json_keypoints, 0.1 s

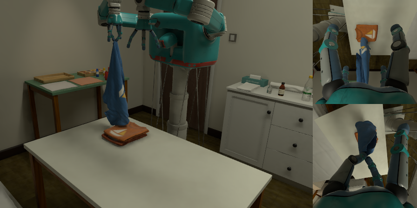R 435 -91 534, 2 -1 -100, -59 81 -2, 0, tips 0 -4 125, 83 0 119, 0 9 124, -75 0 122. L 407 129 518, 0 0 -100, 59 81 0, 126, tips 0 72 124, 73 0 123, 0 -73 123, -73 0 123. Base. Camera 1164 1118 655, -62 -71 -33, -76 64 3
{"right": {"points": [433.4, -90.0, 654.4, 441.4, -99.1, 534.6, 429.6, -83.0, 534.3], "thumb": [0.0, -3.5, 124.5], "index": [82.9, 0.0, 118.9], "middle": [0.0, 9.4, 124.4], "ring": [-74.8, 0.0, 122.3]}, "left": {"points": [407.4, 129.0, 637.6, 450.6, 188.4, 517.9, 364.4, 70.4, 517.4], "thumb": [0.0, 72.3, 123.5], "index": [72.8, 0.0, 123.3], "middle": [0.0, -73.2, 122.6], "ring": [-72.5, 0.0, 123.3]}, "base": [0.0, 0.0, 0.000]}

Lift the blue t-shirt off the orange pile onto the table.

{"right": {"points": [433.0, -90.1, 655.3, 441.1, -99.1, 535.5, 429.3, -82.9, 535.1], "thumb": [0.0, 22.0, 104.9], "index": [85.5, 0.0, 117.0], "middle": [0.0, -25.3, 96.7], "ring": [-74.7, 0.0, 122.4]}, "left": {"points": [407.1, 128.9, 638.4, 450.4, 188.3, 518.7, 364.2, 70.4, 518.2], "index": [72.7, 0.0, 123.3], "middle": [0.0, -72.8, 122.7], "ring": [-72.6, 0.0, 123.3]}}
